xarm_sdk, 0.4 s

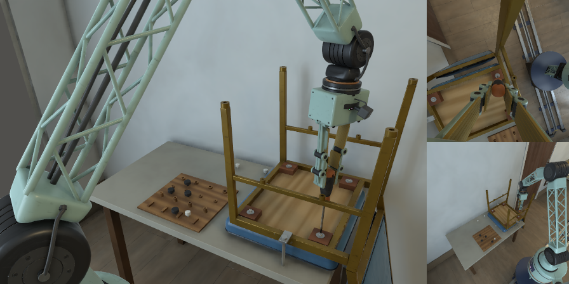R 258 -654 290, -4 8 -100, -26 96 9, 32. Base. Camera -447 -189 803, 87 -20 -44, -25 -97 -6
arm.set_servo_cartesian([257.7, -653.9, 289.9, 174.7, -0.9, -164.9])
arm.set_gripper_position(153)
base.move(0.0, 0.0, 0.0)

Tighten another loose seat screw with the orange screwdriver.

arm.set_servo_cartesian([255.4, -650.8, 290.0, 174.4, 2.2, -127.1])
arm.set_gripper_position(0)
base.move(0.2, 0.1, 0.0)
